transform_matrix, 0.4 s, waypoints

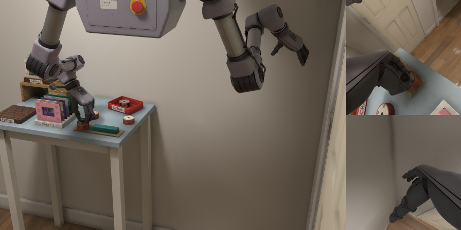R 535 -443 341, 46 15 -87, 13 -99 -10, 96, tips 15 -12 123, 26 105 124, 5 106 125, -16 106 122, -40 102 103. L 306 371 47, 0 0 -100, 28 96 0, 26, tips 15 -27 123, 23 -70 124, 5 -68 124, -11 -40 64, -27 -38 58. Base. Camera -1211 -495 816, 88 27 -40, 29 -96 1
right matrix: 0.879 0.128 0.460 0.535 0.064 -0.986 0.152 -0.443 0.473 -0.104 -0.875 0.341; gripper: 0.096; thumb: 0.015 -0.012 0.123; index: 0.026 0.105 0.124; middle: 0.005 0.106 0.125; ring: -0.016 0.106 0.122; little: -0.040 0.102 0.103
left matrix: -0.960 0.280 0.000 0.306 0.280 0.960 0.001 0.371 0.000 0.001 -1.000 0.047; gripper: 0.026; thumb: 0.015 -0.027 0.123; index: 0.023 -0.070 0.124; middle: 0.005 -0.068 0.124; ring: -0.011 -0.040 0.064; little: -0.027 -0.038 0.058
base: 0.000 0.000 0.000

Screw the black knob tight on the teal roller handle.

right matrix: 0.879 0.128 0.460 0.535 0.064 -0.986 0.151 -0.443 0.473 -0.103 -0.875 0.341
left matrix: -1.000 0.007 0.004 0.305 0.007 1.000 -0.001 0.372 -0.004 -0.001 -1.000 0.047; gripper: 0.029; thumb: 0.015 -0.023 0.124; index: 0.023 -0.071 0.125; middle: 0.005 -0.063 0.125; ring: -0.011 -0.040 0.066; little: -0.027 -0.038 0.059
